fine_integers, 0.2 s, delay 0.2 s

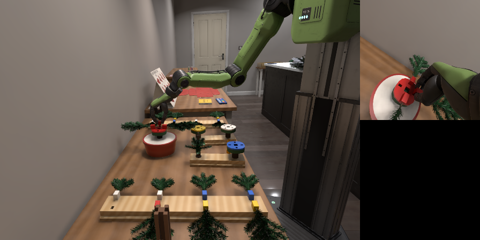R 557 -387 864, 2 -5 -100, 83 -56 4, 9, tips 15 34 124, 23 57 126, 6 58 125, -10 43 56. Base. Camera 879 449 1170, -43 -84 -32, -88 47 -5
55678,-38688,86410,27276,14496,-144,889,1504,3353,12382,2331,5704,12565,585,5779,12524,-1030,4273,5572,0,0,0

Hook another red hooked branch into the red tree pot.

55679,-38666,85789,27271,14484,-156,0,1653,5095,11744,2164,4669,12216,565,5057,12205,-1029,4319,5520,5,0,-3
